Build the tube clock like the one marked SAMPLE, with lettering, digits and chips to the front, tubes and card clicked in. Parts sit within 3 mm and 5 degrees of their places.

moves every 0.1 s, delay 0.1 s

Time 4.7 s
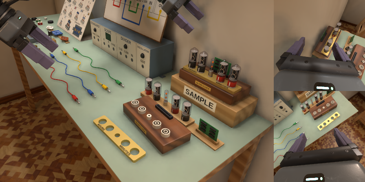C533 R442566393563576514518502402094e325527377 L553562456574561471449522417094e479516554

hold
B503498500
B511491500
B521483500
B531475500
B539469500
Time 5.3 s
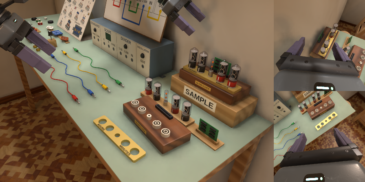C533 R442566385563576514518502402094e325527371 L553562448574561471449522417094e479516548

B544464500
B547462500
B547462501
B545464501
B540468500
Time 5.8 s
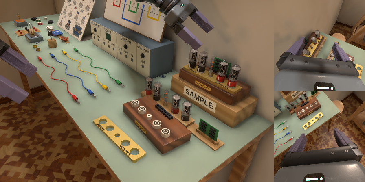C533 R441566352563576514519502402094e323527340 L551562416574561471449522417094e477516517

B533474500
B524481500
B513489500
hold
hold
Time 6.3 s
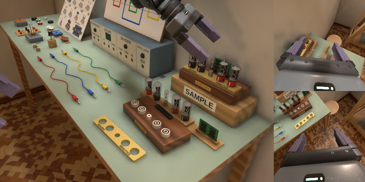C533 R440565334563576514519502402094e322527319 L551562397574561471449522416094e476516496

hold
hold
hold
hold
hold
L499501499
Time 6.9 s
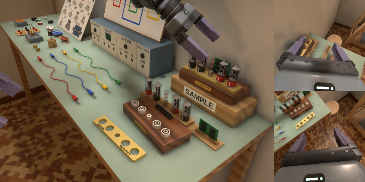C533 R440566335563576514519502402094e322527319 L551562398574561471449522417094e476516497

L496504495499501501500
L491508490499502502500e503502497
L485512485499502504500e507502494
L479515480498503505500e508503492
L473518476497504506500e509504490
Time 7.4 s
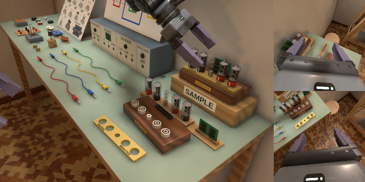C533 R440566335563576514519502402094e322527319 L546566393570564468446518418094e478517495

L468522474498504507500e510504489
L464524473498505508500e512504487
L460526473498506508500e512504487
L456527476499506508500e513504486
L453527480500506508500e514502486
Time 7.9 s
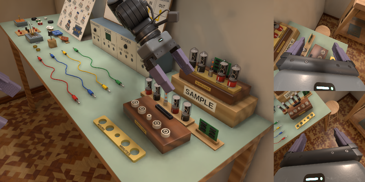C533 R440566335563576514519502402094e322527319 L526579379558571460437507422094e483519489

L453528485501506508500e515501486
L454528490501506508500e515499486
L456527496502506507500e515498487
L459526502503505507500e514498488
L463525507504505506500e513497489
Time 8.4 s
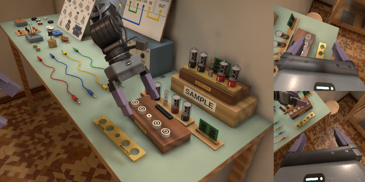C533 R440566335563576514519502402094e322527319 L501594373543579456429499430094e491520480

L468523511504505505500e513496490
L473521513504504504500e512496491
L478519515504503503500e510496492
L482516515504502503500e509495493
L486513515504502502500e508496494
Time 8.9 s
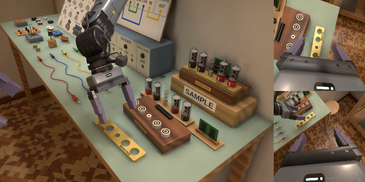C533 R440566335563576514519502402094e322528319 L486606379533585459424499435094e498518475

L491510513503502501500e506497496
L494507509502501501500e504498497
L496504505e502498498
L498502502
hold
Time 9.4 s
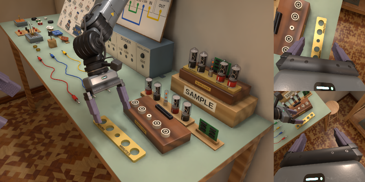C533 R440566335563576514519502402094e322527319 L482611385531587462423500436094e501517473

hold
hold
L503507497500500500468
L505515495
L507521492
L507525491
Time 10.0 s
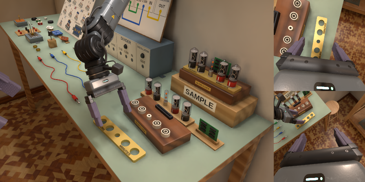C533 R440566335563576514519502402094e322527319 L483614384531587462423500436094e500518472

L506522492
L504515494
L503507497500501500500
hold
hold
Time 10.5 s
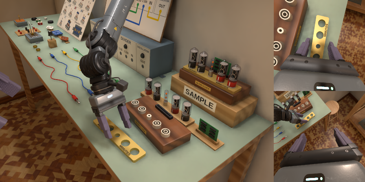C533 R440566335563576514519502402094e322527319 L485624380531587462423500437062e497523467

hold
L500506500
L500511500
L500512500
L500511500
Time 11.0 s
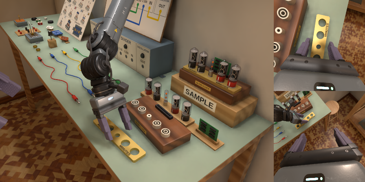C533 R440566335563576514519502402094e322527319 L486626380531587462422500437062e497523467

hold
L500502500
hold
L500500500500500500460
L500500500500500500460
L500500500500500500460
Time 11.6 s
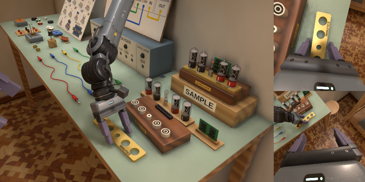C533 R440566335563576514519502402094e322527319 L486629380531587462422500437062e496525466

hold
L500500500500500500460
L500500500500500500460
L500500500500500500490
L500500500501500500490
L500500500501500500490
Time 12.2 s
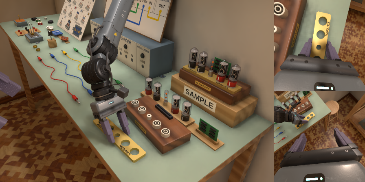C533 R440566335563576514519502402094e322527319 L486629380531587462422500437048e496525466

L500500500500500500500
hold
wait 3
L500489500
L501478500
L507467503500501500500
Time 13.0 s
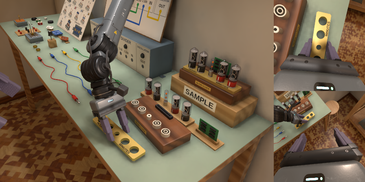C533 R440566335563576514519502402094e322527319 L486626380531587462422500437048e496524466

L514462506500502500500
L528472512500504500500
L540486516500506500500
L544495519500507500500
L541499518500506500500
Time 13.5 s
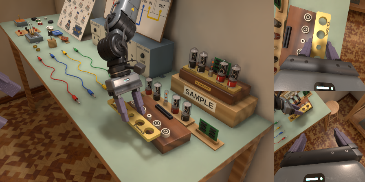C533 R440566335563576514519502402094e322527319 L500613386528587460418500443048e506510474

L528504512500504500500
L516507507500503500500
L506506503
hold
L500500500
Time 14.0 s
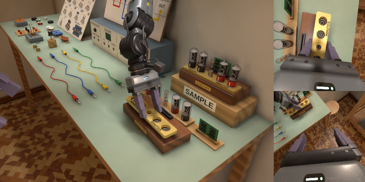C533 R440566335563576514519502402094e322527319 L511615391525587458414500448048e510503477

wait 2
L500500501
L500502501
L501504501
L500504500
L500502500
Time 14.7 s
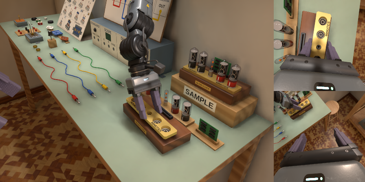C533 R440566335563576514519502402094e322527319 L511616391525587459415500448048e510503476

L500501500
hold
hold
L500504500
L500508500
